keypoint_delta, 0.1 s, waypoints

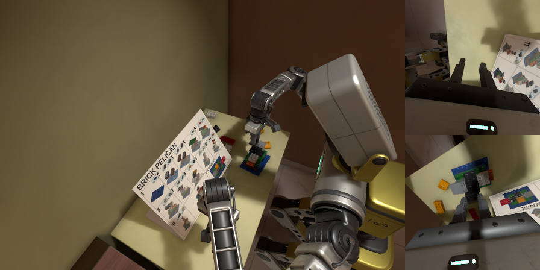R 168 704 607, 0 100 1, -64 0 -77, 24. L -4 681 248, 0 100 0, -82 0 57, 33. Base. Camera 851, -6 73 68, 100 8 0

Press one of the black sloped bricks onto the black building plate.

R502506493493499491509499504 L501500500498500500498500500 B500500500
